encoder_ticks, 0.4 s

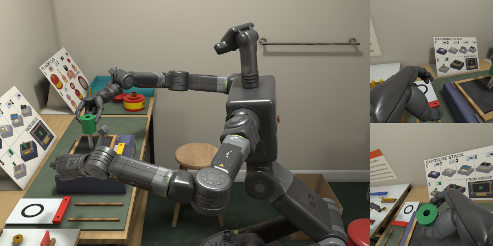R joints 95 8 -72 69 75 -45 72, 630 166 234, -10 78 -62, 99 13 0, 44, tips 15 16 124, 23 76 126, 6 75 126, -10 43 56, -22 42 51. L joints 76 84 -62 92 113 -38 20, 561 422 188, 30 -63 -72, -95 -23 -20, 70, tips 15 -4 124, 24 -89 125, 6 -89 125, -10 -41 66, -21 -39 60. Torso joints 203. Base. Camera 1 1318 831, 19 -88 -44, -98 -22 0
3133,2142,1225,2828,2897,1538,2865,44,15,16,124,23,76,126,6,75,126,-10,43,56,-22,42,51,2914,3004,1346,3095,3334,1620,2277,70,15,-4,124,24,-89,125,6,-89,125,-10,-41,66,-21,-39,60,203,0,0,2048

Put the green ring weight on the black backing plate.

3102,2149,1217,2841,2874,1560,2869,29,21,54,113,22,56,121,5,56,118,-11,43,56,-21,41,51,2913,3005,1346,3096,3334,1621,2276,69,15,-5,124,24,-89,125,6,-89,125,-10,-40,65,-21,-39,60,203,0,0,2048
